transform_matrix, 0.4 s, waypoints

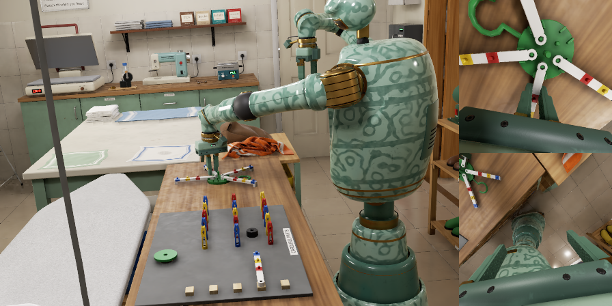R 298 -159 328, 0 0 -100, 0 -100 0, 110. L 598 64 19, 1 1 -100, 65 76 1, 13. Base. Camera -384 1638 598, 48 -84 -27, -87 -48 -7
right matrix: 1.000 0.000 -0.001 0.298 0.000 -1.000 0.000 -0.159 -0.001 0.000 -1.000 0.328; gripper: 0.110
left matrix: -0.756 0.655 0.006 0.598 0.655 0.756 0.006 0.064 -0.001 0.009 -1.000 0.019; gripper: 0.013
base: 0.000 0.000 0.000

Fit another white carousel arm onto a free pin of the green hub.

right matrix: 1.000 0.000 -0.001 0.299 0.000 -1.000 0.000 -0.159 -0.001 0.000 -1.000 0.328
left matrix: -0.756 0.655 -0.002 0.598 0.655 0.756 0.011 0.064 0.008 0.007 -1.000 0.018; gripper: 0.039
